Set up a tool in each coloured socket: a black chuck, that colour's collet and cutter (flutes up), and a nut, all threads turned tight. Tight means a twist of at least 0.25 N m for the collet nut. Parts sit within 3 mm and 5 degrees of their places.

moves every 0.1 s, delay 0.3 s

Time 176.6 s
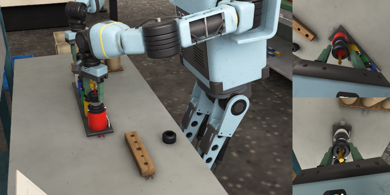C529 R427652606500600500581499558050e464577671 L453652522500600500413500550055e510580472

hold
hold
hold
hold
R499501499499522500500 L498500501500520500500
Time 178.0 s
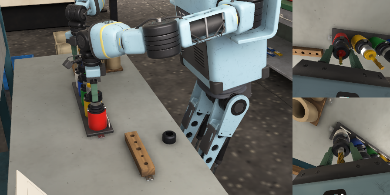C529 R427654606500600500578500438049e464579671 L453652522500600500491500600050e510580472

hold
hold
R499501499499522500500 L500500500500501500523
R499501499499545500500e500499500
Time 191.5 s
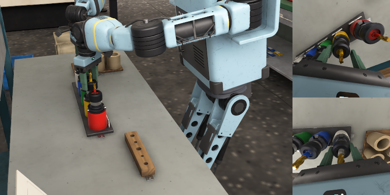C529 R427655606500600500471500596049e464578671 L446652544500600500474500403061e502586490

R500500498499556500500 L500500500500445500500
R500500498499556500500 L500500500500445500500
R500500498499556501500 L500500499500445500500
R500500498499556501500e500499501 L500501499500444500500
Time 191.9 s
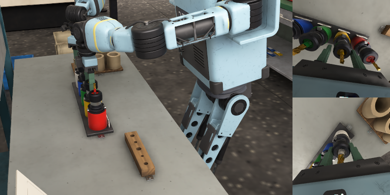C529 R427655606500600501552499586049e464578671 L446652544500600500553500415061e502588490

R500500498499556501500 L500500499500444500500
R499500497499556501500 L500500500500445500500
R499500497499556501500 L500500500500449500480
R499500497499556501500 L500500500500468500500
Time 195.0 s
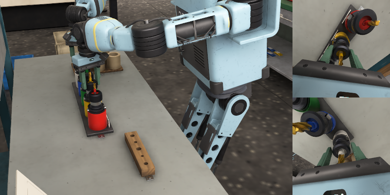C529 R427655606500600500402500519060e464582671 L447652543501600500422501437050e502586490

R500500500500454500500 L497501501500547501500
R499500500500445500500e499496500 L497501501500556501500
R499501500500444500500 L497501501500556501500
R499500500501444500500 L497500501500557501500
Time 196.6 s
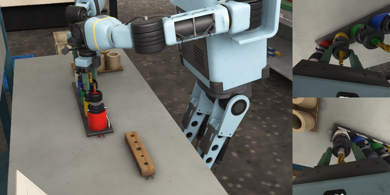C529 R427655606500600501588500453060e464579671 L446652543500600500551500586056e501584490

R500500500500444500500e499496500 L500500500500457500500
R500500500500444500500 L500501500500447500500
R500500500500444500500 L500500500500445500500e500498500
R500499500501445500500 L500499500500445500500
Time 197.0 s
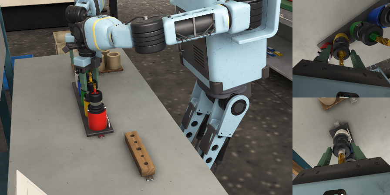C529 R427655606500600500594500533060e464579671 L446652544500600500531500595061e501584490

R500500500501445500500 L500500500500445500500
R500501500500444500500 L500501500501445499500
R500500500500444500500 L500500500501444500500
R500500500501444500500e500497499 L500500500500444500500
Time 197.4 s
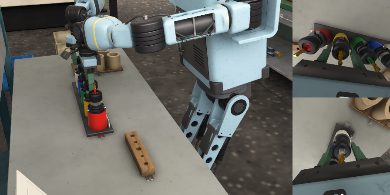C529 R427655606500600500539500592060e464579671 L446653543500600500452500588061e501584490

R500501500501444500500 L500500500500445500500
R500500500500444500500 L500500500500445500500
R500500500500448500480 L500501500500445499500
R500500500500468500500 L500500500500445500500
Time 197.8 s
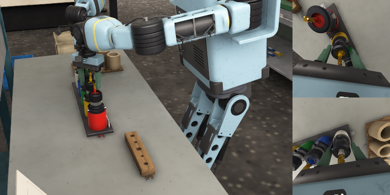C529 R427655606500600500458500591060e464578670 L446652543500600500403500524061e502585490

R500500500500492500500 L500499500500445500500
R500500500500521500500e499497500 L500500500500445500500
R500500500500544500500 L499500500500445500500
R500500500500554500500 L500500500500445500500
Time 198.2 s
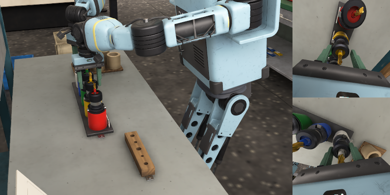C529 R427655606500600500421500561050e464579671 L446652543500600500417500445061e502586490

R500500500500556500500 L500499500500445500500
R501500499500556500500 L501500500500445499500
R501500499499556500500e500499500 L500501500500445499500
R500500499499555500500 L500500500500445500500
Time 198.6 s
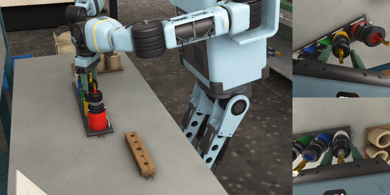C529 R427655606500600500482500598050e464579671 L446652544500600500484500401061e502587490

R500500499499555500500 L500500499500445500500
R500500498499556500500 L500500499500445500500
R500500498499556500500 L500500499500444500500
R500500498499555501500e500499500 L500500500500444500500
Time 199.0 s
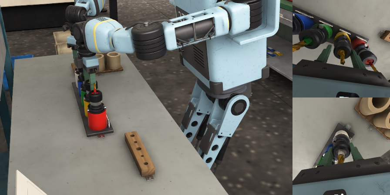C529 R427655606500600501560499580050e464579671 L446652544500600500561500421061e502588490

R499500497499555501500 L500501499500445499500
R499500497499556501500 L500501500500445499500e500500501
R498500497499556501500 L499500500500449500480
R498500497499556501500 L499499499500468500500
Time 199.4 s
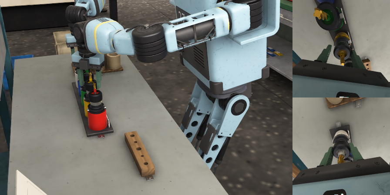C529 R427655607501600501600499510050e464579671 L446652543500600500600500492061e502590490

R498500497499556501500 L500501499500492500500
R497500497499555501500e500499500 L498501498500521500500
R497500498499555501500 L498501498500544500500
R497500498500556501500 L498501498500554500500
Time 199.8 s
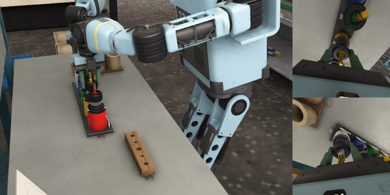C529 R428655606501600500574500433050e464580671 L447652544500600500592500539050e502590490

R497500498500553501500 L497501498500556501500
R496500499500539501500 L497501498500556501500
R498500499500523501500 L497501498500553501500
R499500499500511500500 L496501498500534501500
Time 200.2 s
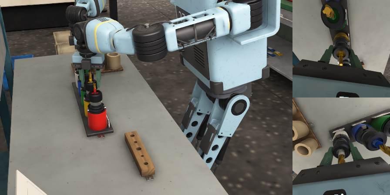C529 R427655606501600500503500400050e464581671 L447652544501600500595499469050e502589490

hold
hold
L496501499500501502500
hold
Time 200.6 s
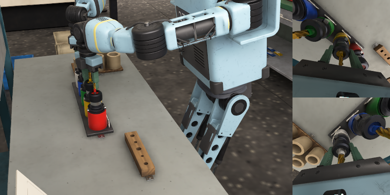C529 R427655606500600500483500402050e464581671 L447652544502600500569499427050e502588490

hold
R499500499500501500523 L496501499500524501500
L496501499500547501500
L496501499501555502500
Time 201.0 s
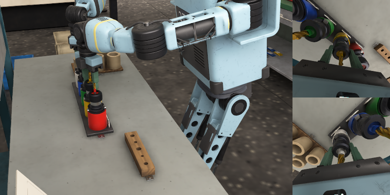C529 R427655606500600500482500402049e464581671 L447652544501600500569499427050e502588490

R499500500 L496501500501556502500
R499494500 L496501500500557501500
R499485500 L497501500500557501500
R499470501e501484504 L497502500501556501500
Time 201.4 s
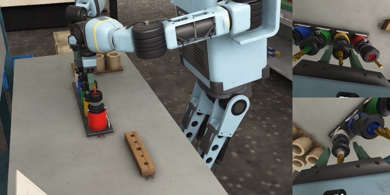C529 R427655606500600500482500402072e464581671 L447652543501600500502500400050e502587490

R500459501e502479505 L497502500501556501500
R504459501500498500500e503481507 L497501501500557501500
R510467503500495500508e504485509 L497501501500557502500
R523477508500490500500 L497501501500557502500
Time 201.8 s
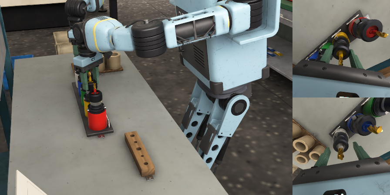C529 R427643606500600500482500402072e465575673 L447652543501600500428501431050e502586490

R537484512500485500500 L497501501500557501500
R547491516500482499500 L497501501500556501500
R549494516500481499500 L497501502500556501500
R548497516500482500500 L498501502500557501500
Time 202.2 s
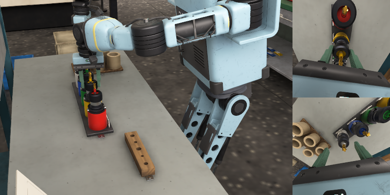C529 R437632609499600500496500400080e468570680 L447653543501600500400501507050e502585490

R545498514500484500500 L498501502501557501500
R534499511501487499500 L498501501501557501500
R522500507501492499500e507497508 L498501502500553501500
R510500503500496499500 L498500501500533501500
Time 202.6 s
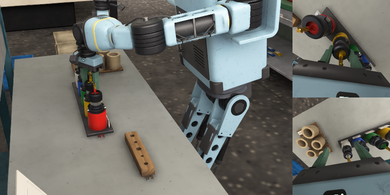C529 R458629616499600500522500402080e476571691 L446653543501600500437501578050e501584490

L499500501500513500500
hold
hold
L499500501500523501500
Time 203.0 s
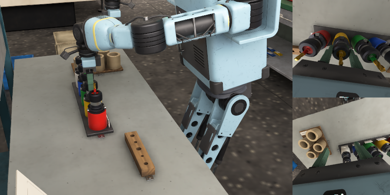C529 R464629617500600500530500405080e478570694 L446653543500600500482500598050e501584490

L499501501500546501500
L499500501500555500500
L499500500500552500511
L499500500500534500500
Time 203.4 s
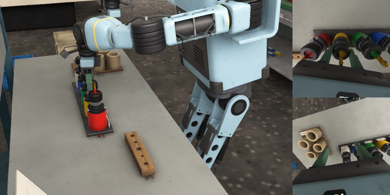C529 R463629617500600500530500405080e478570694 L446653543500600500515500599050e501584490

hold
hold
L500501500500496500500
L500500500500477500500
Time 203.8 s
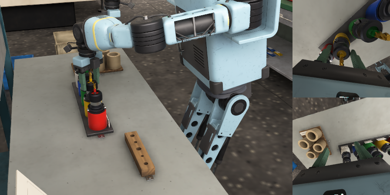C529 R463629617500600500530500404080e478570694 L446653543500600500560500580061e501584490

L500500500500457500500
L500500500500447500500
L500501500500445500500
L500500500500445500500
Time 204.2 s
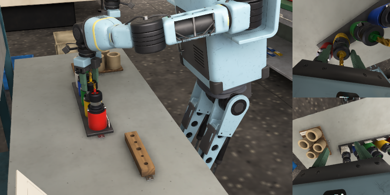C529 R463629617500600500530500404080e478570693 L446653543500600500531500595061e501584490

L500500500500445500500
L500500500500445500500
L500500500500445500500e500499499
L500500500500445500500
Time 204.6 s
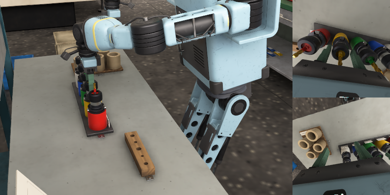C529 R463629617500600500530500405080e478570693 L446653543500600500452500588061e501585490

L500500500500445500500
L500500500500445500500
L500500500500445500500
L500500500500444500500
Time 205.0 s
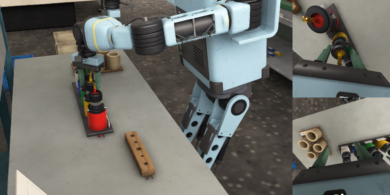C529 R463629617500600500530500404080e478570694 L446653544500600500403500524061e501585490

L500500500500444500500
L500500500500445500500
L500500500500445500500
L500500500500445500500
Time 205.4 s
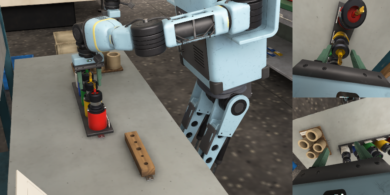C529 R463629617500600500530500404080e478570694 L446653543500600500417500444061e502586490

L500500500500445500500
L500500500500445500500
L500500500500445500500
L500500500500445500500
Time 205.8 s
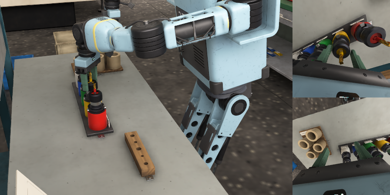C529 R463629617500600500530500404080e478570694 L446653544500600500484500401061e502587490

L500500500500445500500
L500501500500445500500
L500501500500445500500e500500500
L500500499500445499500
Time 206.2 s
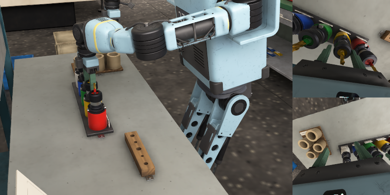C529 R463629617500600500530500404080e478570694 L446653544500600500562500421061e502589490

L500499500500445499500
L501500500500445500500
L500500500500448500500
L500500500500467500500
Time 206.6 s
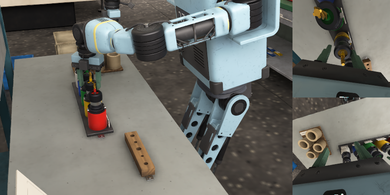C529 R463629617500600500530500404080e478570694 L446653543500600500600500492061e502589490

hold
L500500500
L500500500500500500480
hold
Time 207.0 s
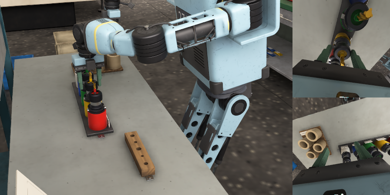C529 R463629617500600500530500404080e478570694 L446653543500600500591500540061e502590490

hold
hold
L498500498500504500500
L498500498500523500500
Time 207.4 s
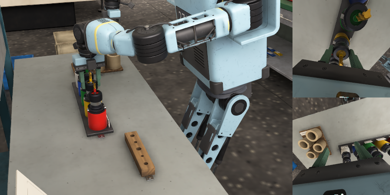C529 R464629617500600500530500404080e478570694 L447653544500600500591500540049e502590490

L498500499500543500500
L498500499500552501500
L497500498500554501500
L497500498500555501500
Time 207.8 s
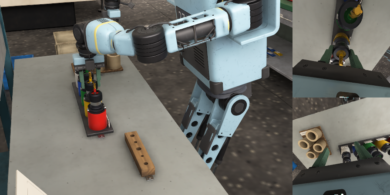C529 R464629617500600500530500404080e478570694 L447653544501600500600499509049e502590490

L497500499500555501500
L497501499500555502500
L496501499500555502500
L496500499500555502500
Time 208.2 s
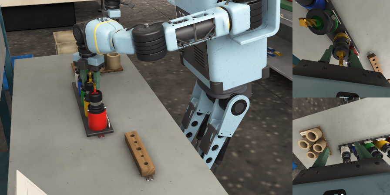C529 R464629617500600500530500405080e478570694 L447653544501600500576499435049e502589490

L496500499500555502500
L496500500500555501500
L496500500501555501500
L496501500501555502500
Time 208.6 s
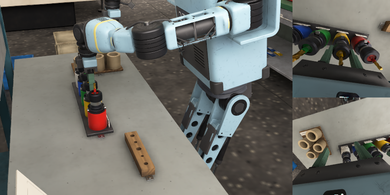C529 R464629617500600500530500405080e478570694 L447653543501600500505500400049e502587490

L496501501501555502500
L496501501501555501500
L496501501501555501500
L497501502501555501500
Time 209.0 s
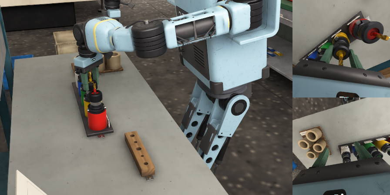C529 R464629617500600500530500405080e478570694 L447653543501600500431500427049e502586490

L497501502501555502500
L497501502501556501500
L497500502501556501500
L497500502500555501500
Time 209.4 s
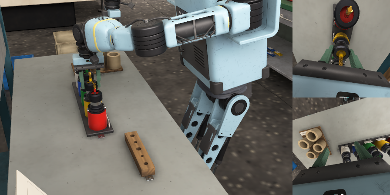C529 R464629617500600500530500405080e478570694 L447653543501600500400501500049e502586490

L498500502500555501500
L498500502501555501500
L498500501501555501500
L498500501500555501500
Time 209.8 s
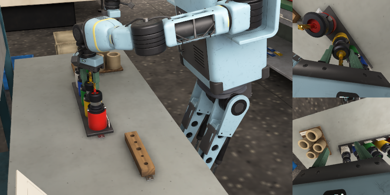C529 R463629617500600500530500404080e478570694 L447653543501600500431501572049e501585490

L498500501500555501500
L498500501500555501500
L498500501501553501500
L498500500501539501500
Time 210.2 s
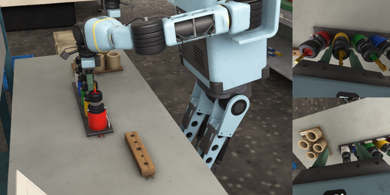C529 R463629617500600500530500404080e478570694 L446653543501600500505500600049e501584490

L498500500500523501500
L499500499500511500500
hold
hold
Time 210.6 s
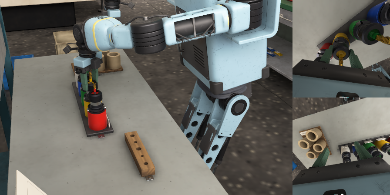C529 R463629618500600500530500404080e478570694 L446653544500600500557500582050e501584490

L500500498500502500523
hold
hold
hold
